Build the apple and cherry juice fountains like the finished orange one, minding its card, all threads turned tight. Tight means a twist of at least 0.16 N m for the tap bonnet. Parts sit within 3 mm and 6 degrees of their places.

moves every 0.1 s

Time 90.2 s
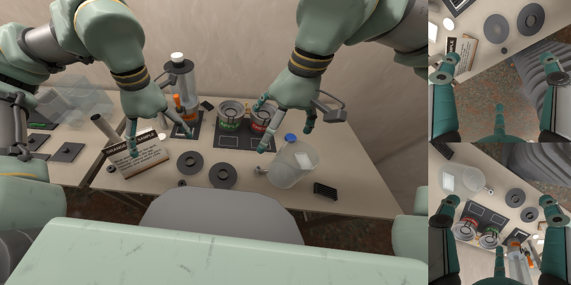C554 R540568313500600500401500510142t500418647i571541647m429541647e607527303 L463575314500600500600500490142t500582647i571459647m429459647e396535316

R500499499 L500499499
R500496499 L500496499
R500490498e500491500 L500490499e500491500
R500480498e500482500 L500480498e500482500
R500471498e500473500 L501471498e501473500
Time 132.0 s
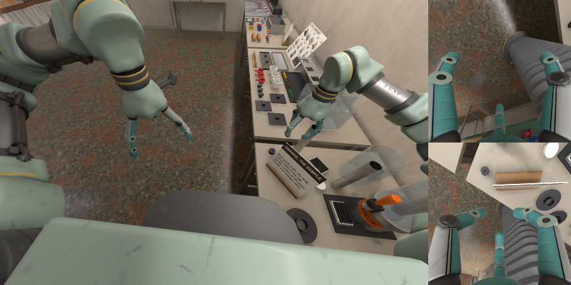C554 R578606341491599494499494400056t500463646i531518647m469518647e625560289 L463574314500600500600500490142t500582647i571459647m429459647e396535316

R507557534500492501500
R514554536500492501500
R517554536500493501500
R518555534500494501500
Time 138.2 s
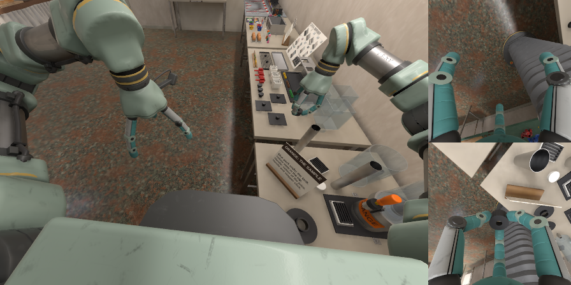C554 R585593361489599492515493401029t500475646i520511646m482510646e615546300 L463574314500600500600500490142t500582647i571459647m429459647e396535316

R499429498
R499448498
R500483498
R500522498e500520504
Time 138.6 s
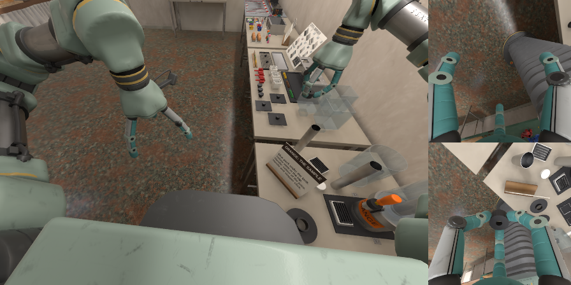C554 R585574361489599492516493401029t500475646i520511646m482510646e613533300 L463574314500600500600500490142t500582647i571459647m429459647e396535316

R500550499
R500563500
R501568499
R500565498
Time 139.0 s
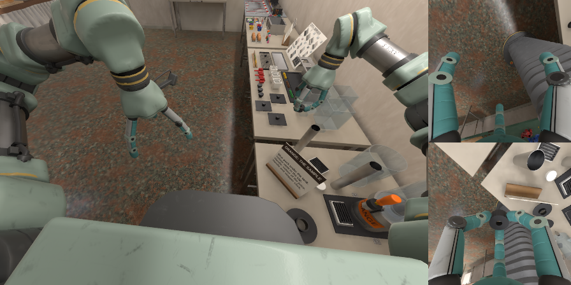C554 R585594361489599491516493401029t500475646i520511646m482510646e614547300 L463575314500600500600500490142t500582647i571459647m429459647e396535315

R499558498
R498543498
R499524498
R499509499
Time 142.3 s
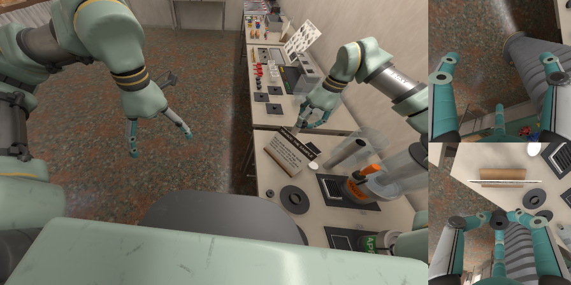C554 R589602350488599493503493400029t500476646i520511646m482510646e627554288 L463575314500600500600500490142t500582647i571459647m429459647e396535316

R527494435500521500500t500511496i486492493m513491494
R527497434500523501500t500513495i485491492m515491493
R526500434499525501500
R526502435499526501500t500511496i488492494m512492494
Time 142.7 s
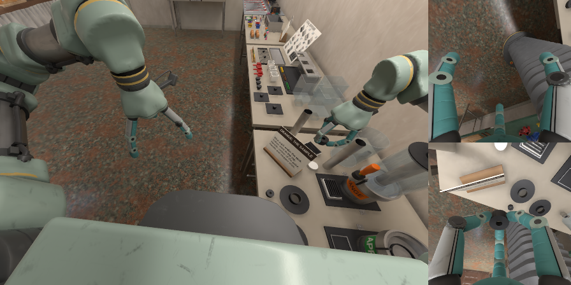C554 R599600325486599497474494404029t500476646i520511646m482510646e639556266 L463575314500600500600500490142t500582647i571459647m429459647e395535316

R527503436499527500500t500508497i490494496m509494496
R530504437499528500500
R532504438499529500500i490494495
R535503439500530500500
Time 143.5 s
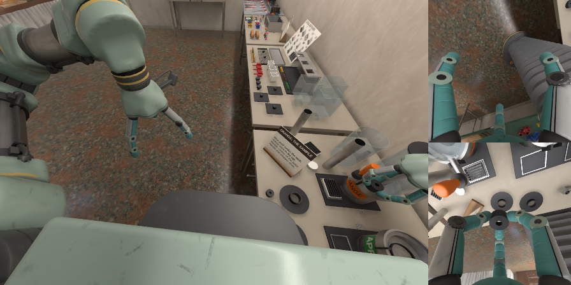C554 R623604285487599506418493443029t500475646i520511646m482510647e644540213 L463575315500600500600500490142t500582647i571459647m429459647e395535316

R547503449500532500500
R549504451500532500500e480486452
R552504454500532500500
R553503456500532500500
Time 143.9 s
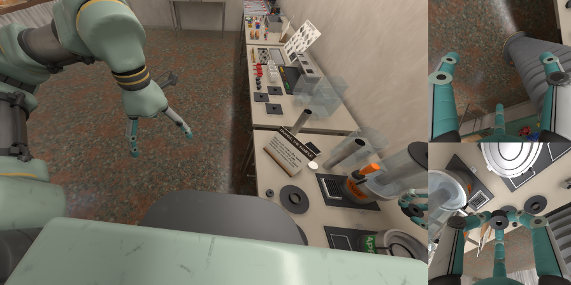C554 R638605271490599510404493473029t500475646i520511646m482510647e637533194 L463575315500600500600500490142t500582647i571459647m429459647e395535316

R555503458500532500500
R556504460499531500500
R556506462499530500500e494503488
R556509464499529499500e498507494
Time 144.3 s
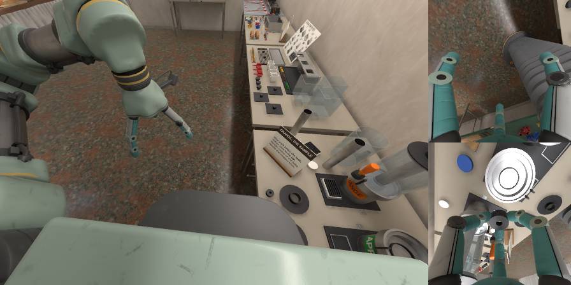C554 R657607257494599513401492511029t500475646i520511646m482510647e633532187 L463575315500600500600500490142t500582647i571459647m429459647e395535317

R555515465500528499500
R554522466500527499500
R550530467500526499500
R546537470500525499500t500510496i488493494m511492494
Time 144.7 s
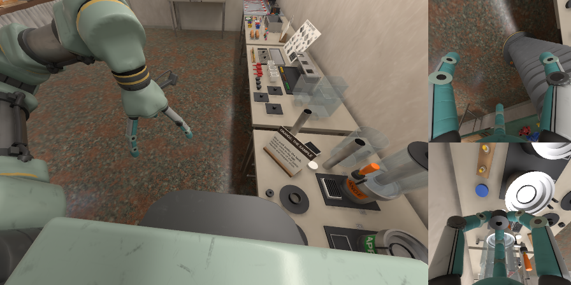C554 R679614244499599514411492546029t500475646i520511646m482510647e633536186 L463575315500600500600500490142t500582647i571459647m429459647e395535317

R539546475500523499500t500512495i486493493m513491493
R533552479500521499500t500513495i485492493m515491493e512531516
R524557485499519500500e512533519
R517558489499517499500
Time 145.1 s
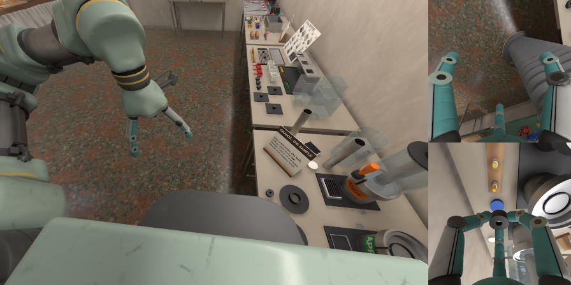C554 R691632237502599514426492567029t500476646i520511646m482510647e637545191 L463575315500600500600500490142t500582647i571459647m429459647e395535317

R510553493499513499500m515491492
R504543495500510499500
R501527497
hold
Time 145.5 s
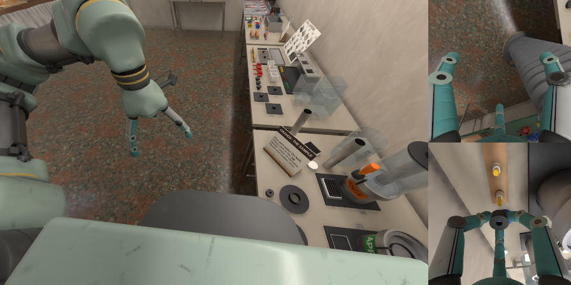C554 R694648235504599513436492576028t500476646i520511646m482510646e639553197 L463575315500600500600500490142t500582647i571459647m429459647e395535316

R499503499t500510496i488493494m512492494
Rt500508497i490494496m509493496
hold
Rm510493495
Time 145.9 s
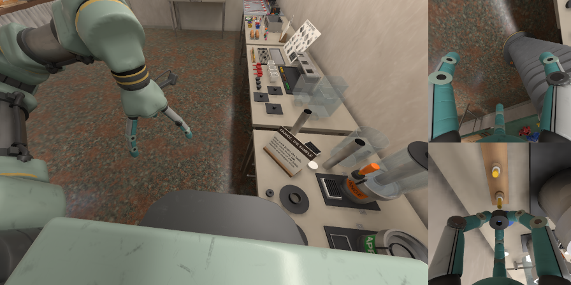C554 R694650235505599513436493577029t500475646i520511646m482510647e639553197 L463575315500600500600500490142t500582647i571459647m429459647e395535316

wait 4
R498498499
hold
R498498499
hold
hold
R496500494499501500500
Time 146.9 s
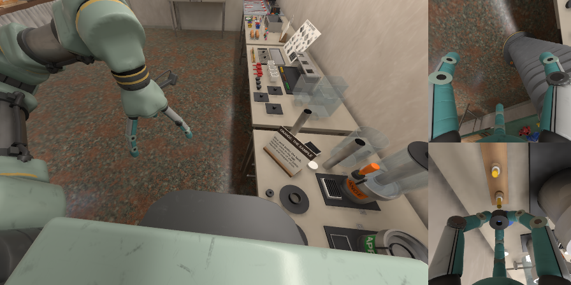C554 R694650235505599513436493577029t500475646i520511646m482510647e639553197 L463575315500600500600500490142t500582647i571459647m429459647e395535316

R495503490498501500500
R495507490
R497508494498500500500
R498507497
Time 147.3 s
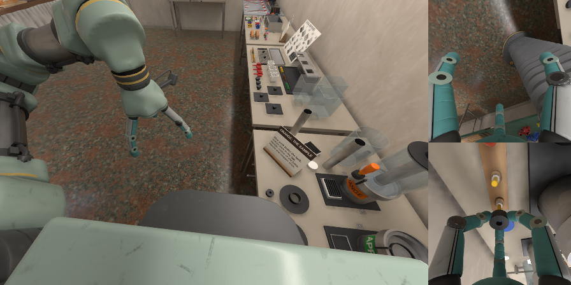C554 R693652232505599511437494577029t500475646i520511646m482510647e639553197 L463575315500600500600500490142t500582647i571459647m429459647e395535317

R498505499
R498503499
R499502500
R499503499
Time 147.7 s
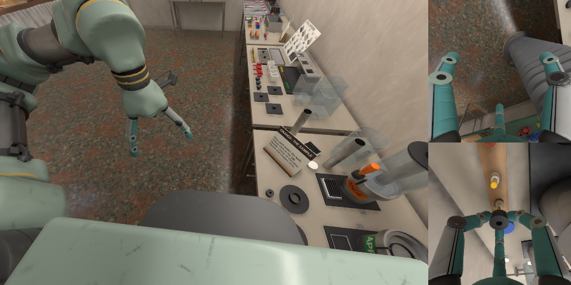C554 R692654232505599511437495577029t500475646i520511646m482510647e640554198 L463575315500600500600500490142t500582647i571459647m429459647e395535316

R499504499
R499503499
hold
hold
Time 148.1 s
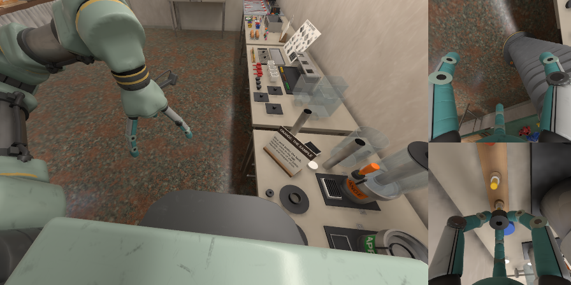C554 R692655232505599511437495577029t500475646i520511646m482510647e640555199 L463575315500600500600500490142t500582647i571459647m429459647e395535316

hold
R498509499e500509503
R499519499e500518506
R500523499e496534500
R501521499e489543493
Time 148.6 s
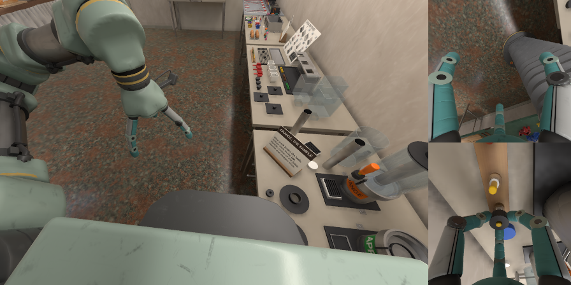C554 R693661232505599511437495577029t500475646i520511646m482510647e640560199 L463575315500600500600500490142t500582647i571459647m429459647e395535316

R499517499e485546489
Re490533494
L498499499
R498499499
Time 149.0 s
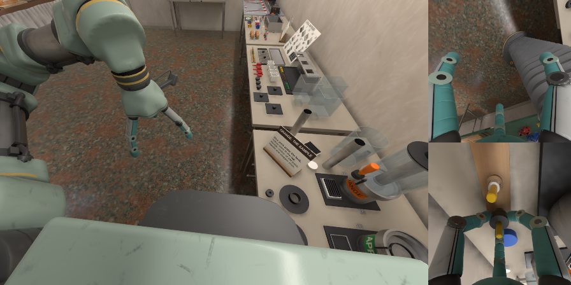C554 R692666232504599511437494577029t500475646i520511646m482510647e636572196 L463575315500600500600500490142t500582647i571459647m429459647e395535317

hold
hold
Rt500508497i491495496m509495496
R499498499t500503499i496498499m504498499
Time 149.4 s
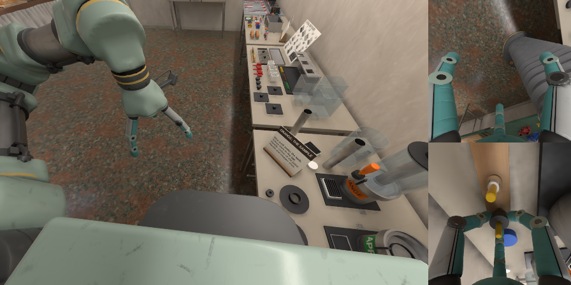C554 R692665232505599511437495577029t500475646i520511646m482510647e636572196 L463575315500600500600500490142t500582647i571459647m429459647e395535316

R499497499t500499500i501500500m499500500
R499495499t500498500i502501500m498500500
R499490500t500497500i502501500m497501500
R499483500t500496500i503502500m497502500
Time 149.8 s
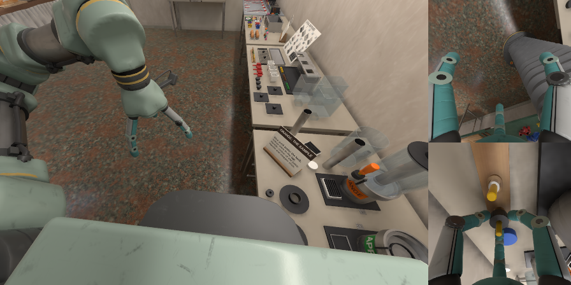C554 R692664232505599511437495577035t500472646i523512647m480511647e636572196 L463575315500600500600500490142t500582647i571459647m429459647e395535316

R499472500t500495500i504503500m493504500
R499462500500499500500t500498500i504503500
R500456507499495501500
R501457515497491502500
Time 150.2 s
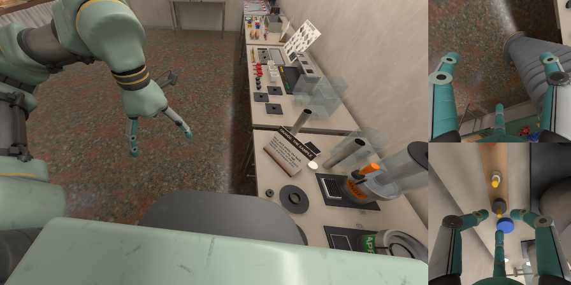C554 R693652233504599510435495575045t500469646i527515647m474515647e636564193 L463575315500600500600500490142t500582647i571459647m429459647e395535317

R504476530494485502500
R505497539492483503500
R506510541492484502500
R506510535494488501500
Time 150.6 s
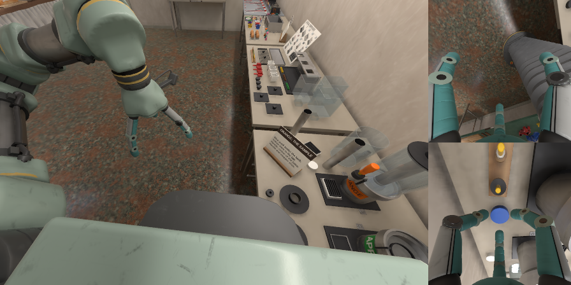C554 R694651246500600502422499562045t500469646i527515647m473515647e642559207 L463575315500600500600500490142t500582647i571459647m429459647e395535316

R504505521497493500500
hold
R499498500
Re501496505
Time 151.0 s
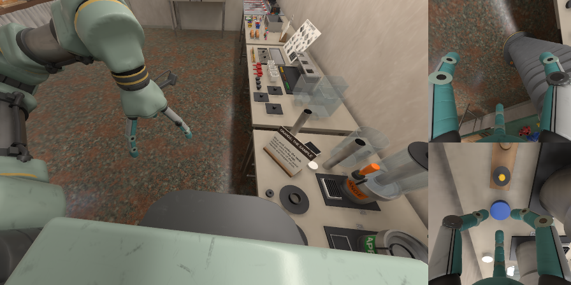C554 R695652249500600500419500559045t500469646i527515647m473515647e644558215 L463575315500600500600500490142t500582647i571459647m429459647e395535316

hold
hold
hold
hold
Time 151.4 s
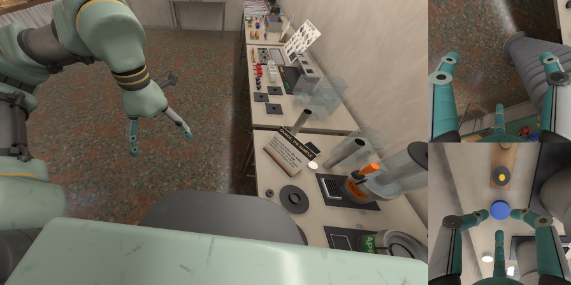C554 R695652250500600500419500559045t500469646i527515647m473515647e644557216 L463575315500600500600500490142t500582647i571459647m429459647e395535316

hold
hold
hold
hold
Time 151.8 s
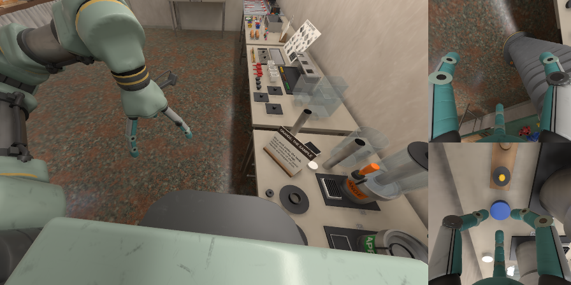C554 R695652249500600500419500559045t500469646i527515647m473515647e644557216 L463575315500600500600500490142t500582647i571459647m429459647e395535316

R498507505t500491500i507504500m493504499
R498515510500499500500t500483500i514509500m486509499
R498525512t500484500i514509500m486509500
R498532508t500490500
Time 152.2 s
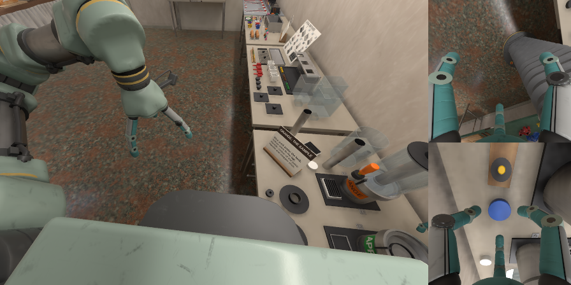C554 R695658252499600500419500558076t500453646i539523647m461523647e646555225 L463575315500600500600500490142t500582647i571459647m429459647e395535316

R498535505500500499500
R499533501i502501500
R498526500
R498515499e497518510
